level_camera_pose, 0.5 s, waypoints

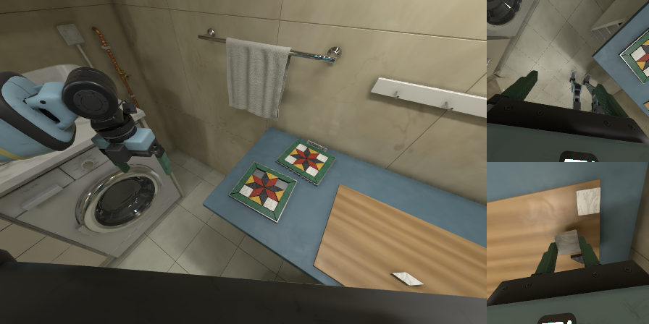R 735 507 45, 1 100 0, 86 0 -50, 42. L -264 342 279, 0 100 0, 100 0 -6, 110. Base. Camera 1353, 0 75 66, 100 0 0
R684627261501600500586500450042 L434586320500600500600500494110 B500500500

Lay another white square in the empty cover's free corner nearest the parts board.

R643627285500600500600500492036
